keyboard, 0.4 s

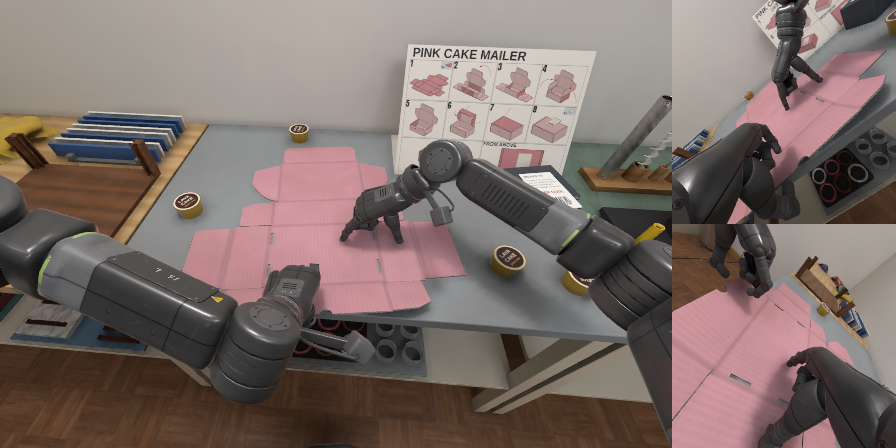R 77 492 401, -1 100 2, -100 -1 4, 73, tips 14 -14 122, 15 105 124, 7 43 75, -10 40 66, -22 39 60. L -42 476 236, 3 99 16, -13 16 -98, 26, tips 16 -19 106, 16 -75 108, 6 -44 74, -9 -40 66, -21 -39 59. Base. Head -3 39. Camera 1264, 1 74 67, 100 -1 0

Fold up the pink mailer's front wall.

R> x15 L> a1 f4 w27 j1
